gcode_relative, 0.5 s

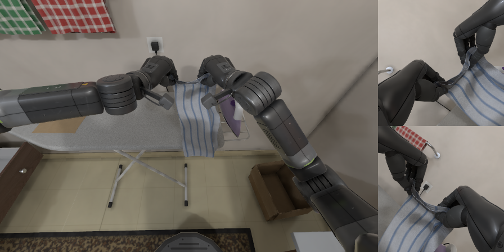R 536 -44 1170, 58 27 -77, 70 32 64, 0, tips 16 44 124, 22 53 127, 3 48 126, -12 47 122, -27 49 109. L 536 53 1169, 58 -27 -77, -70 32 -64, 0, tips 17 -42 125, 23 -53 127, 4 -45 124, -12 -42 120, -27 -48 110. Base. Head 0 49. Camera 71 1 1478, 66 0 -75, 0 -100 0

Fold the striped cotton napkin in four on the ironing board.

T1 G91 G1 X34.1 Y-0.4 Z-29.7 A0.5 B-1.7 C0.1 S0.0
T2 G91 G1 X33.8 Y1.1 Z-30.2 A-0.7 B-1.6 C0.2 S0.0
